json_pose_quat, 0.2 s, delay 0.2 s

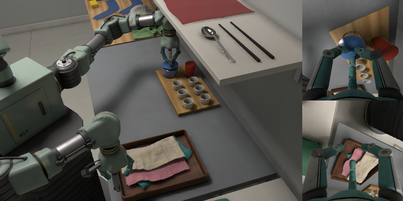R 461 60 114, 0 0 -100, -76 64 0, 50, tips 0 -33 147, 29 16 146, -29 17 146. L 168 724 102, 1 0 -100, 42 91 0, 14, tips 0 13 147, 14 -8 146, -13 -8 147. Base. Camera 929 -249 899, -52 55 -65, 76 65 -6
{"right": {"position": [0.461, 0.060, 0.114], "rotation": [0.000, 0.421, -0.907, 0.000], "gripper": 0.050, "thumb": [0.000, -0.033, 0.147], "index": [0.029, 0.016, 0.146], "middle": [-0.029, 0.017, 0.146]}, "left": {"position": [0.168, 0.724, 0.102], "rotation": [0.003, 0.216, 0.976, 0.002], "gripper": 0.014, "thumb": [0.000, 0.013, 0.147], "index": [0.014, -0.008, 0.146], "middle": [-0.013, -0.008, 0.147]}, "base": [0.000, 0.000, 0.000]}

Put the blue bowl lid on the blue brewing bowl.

{"right": {"gripper": 0.051, "thumb": [0.000, -0.033, 0.146], "index": [0.028, 0.016, 0.146]}, "left": {"position": [0.169, 0.724, 0.097], "gripper": 0.000, "thumb": [0.000, 0.005, 0.143], "index": [0.004, -0.003, 0.141], "middle": [-0.003, -0.001, 0.141]}}
